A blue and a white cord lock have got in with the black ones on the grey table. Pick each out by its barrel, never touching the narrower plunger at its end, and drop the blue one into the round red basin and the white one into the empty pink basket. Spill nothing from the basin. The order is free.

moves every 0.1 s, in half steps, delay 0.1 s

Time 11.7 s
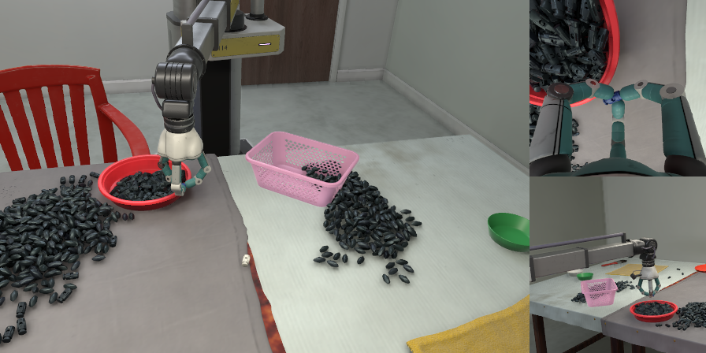C532 R459635457500600500582500443011t500485632i510506631m489507631e464573480

R420500555
R427500552
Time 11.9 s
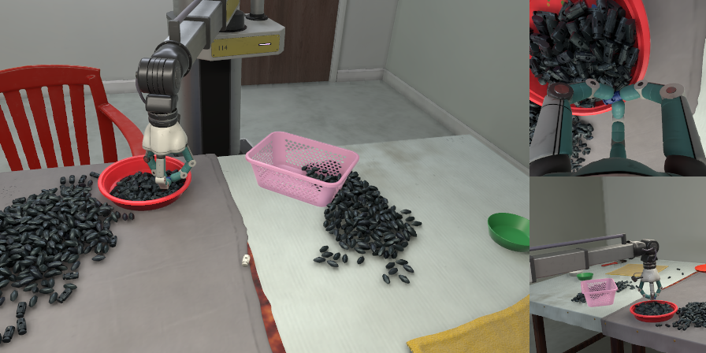C532 R450635462500600500582500443011t500485632i510506631m489507631e456573486

R435500545
R452500532i500500501m502497498
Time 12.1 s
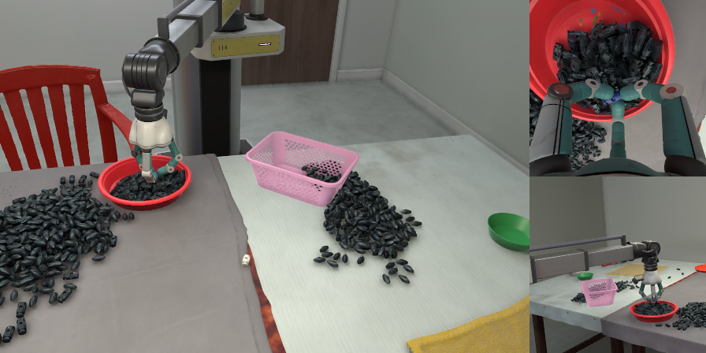C532 R443635468500600500582500443011t500485632i510506631m489507631e448573491

R469500520
R486500509
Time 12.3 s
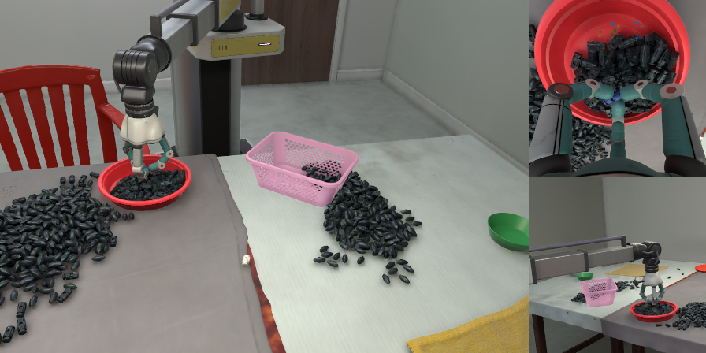C532 R438635471500600500582500443011t500485632i511506632m489507631e443573495

R495500504
hold
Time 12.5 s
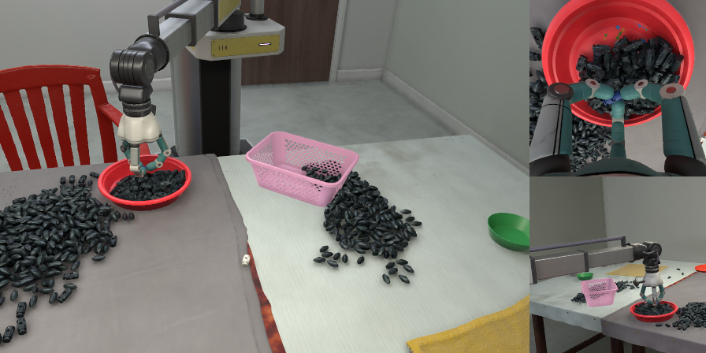C532 R437635472500600500582500443011t500485632i511507632m489507631e442573496

hold
Rm501499499
Rt500500499m501500500
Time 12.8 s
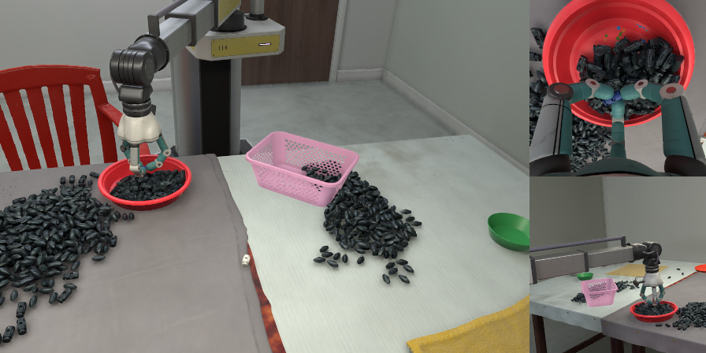C532 R437635472500600500582500443011t500485632i511507632m489507631e442573496

Rt500499500i501500500m499500500
Rt500499500i501501500m499500500
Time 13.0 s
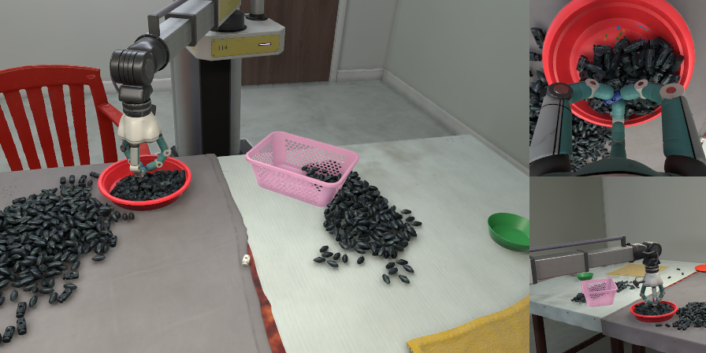C532 R437635472500600500582500443012t500485631i511507632m489508631e442573496

Rt500499500i502501500m498500500
Rt500498500i502501500m498501500
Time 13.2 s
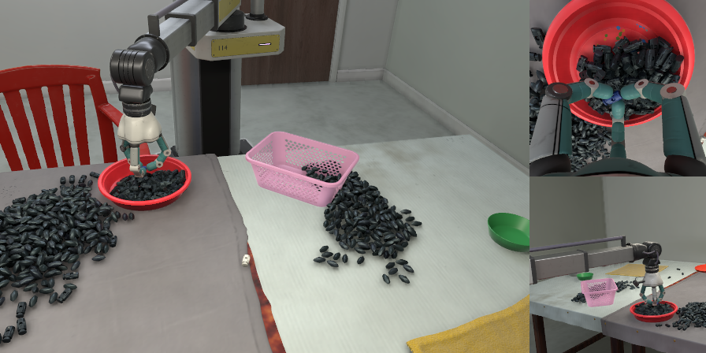C532 R437635472500600500582500443013t500484632i512507632m488508632e442573496

Rt500495500i505503500m495503500
Rt500494500i507504500m494503500
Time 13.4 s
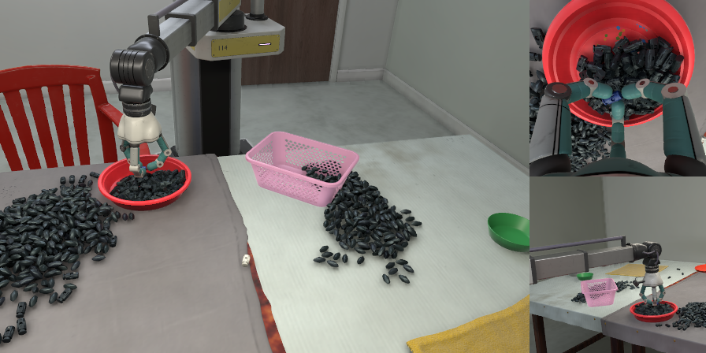C532 R437635472500600500582500443015t500483632i513507632m487508632e442573496

Rt500496501m495502501
Rt500498501m497501501
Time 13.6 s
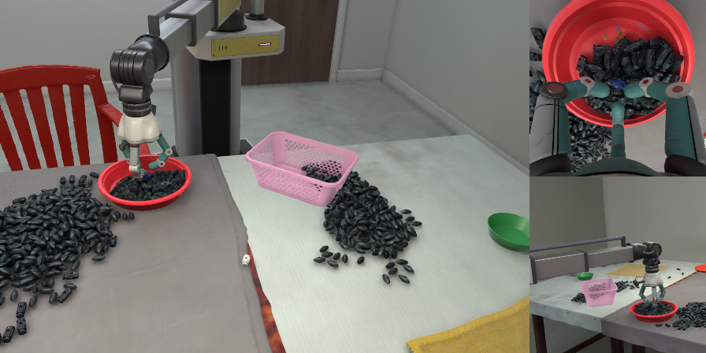C532 R437635472500600500582500443023t500479632i516509632m484510632e442573496

hold
hold
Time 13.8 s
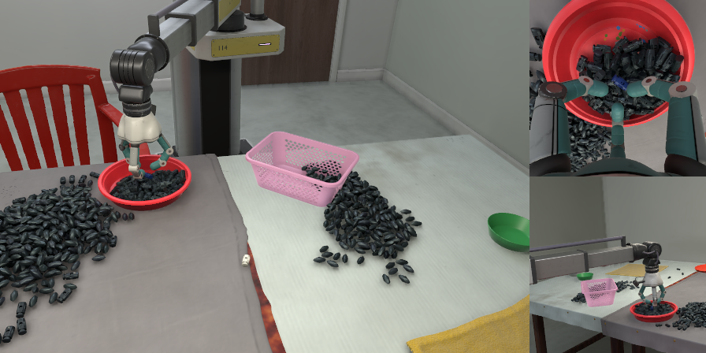C532 R437635472500600500582500443028t500478633i519511632m481511632e442573496

hold
hold
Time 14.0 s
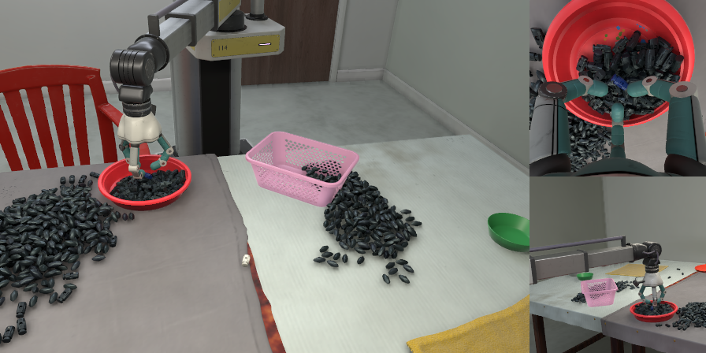C532 R437635472500600500582500443029t500477633i519511632m481511632e442573496

hold
hold
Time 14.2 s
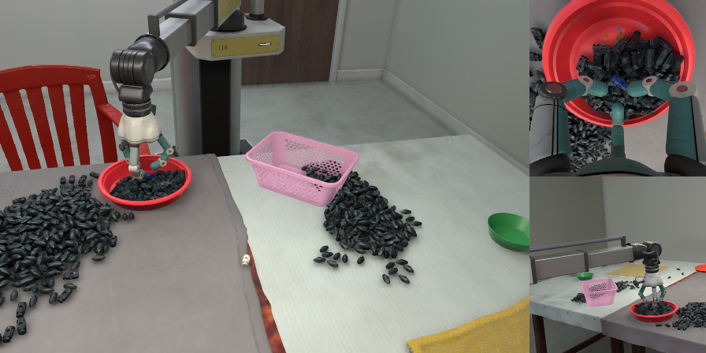C532 R437635472500600500582500443029t500477633i519511632m481511632e442573496

hold
hold
